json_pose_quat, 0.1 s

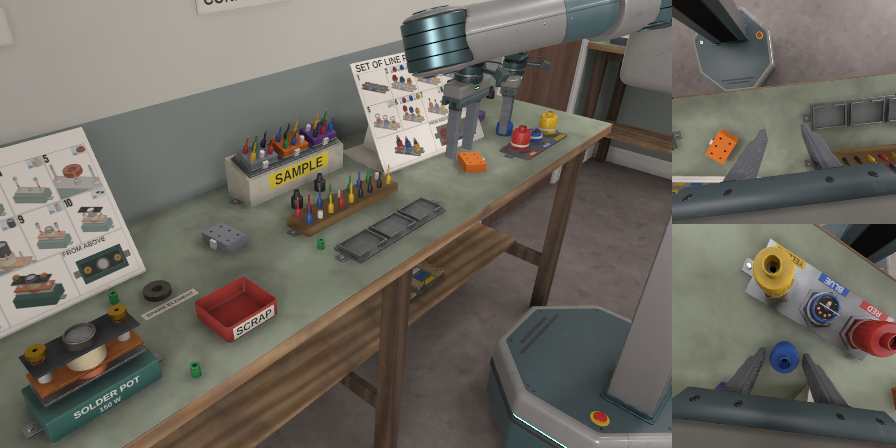R 494 -146 26, 0 0 -100, -37 93 0, 68. L 369 317 129, 0 0 -100, -4 100 0, 62. Base. Camera -267 1393 651, 60 -62 -52, -72 -70 0
{"right": {"position": [0.494, -0.146, 0.026], "rotation": [0.001, 0.188, -0.982, -0.001], "gripper": 0.068}, "left": {"position": [0.369, 0.317, 0.129], "rotation": [0.002, -0.019, 1.000, 0.001], "gripper": 0.062}, "base": [0.000, 0.000, 0.000]}

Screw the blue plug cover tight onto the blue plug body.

{"right": {"position": [0.493, -0.146, 0.023], "rotation": [0.000, 0.188, -0.982, -0.001]}}
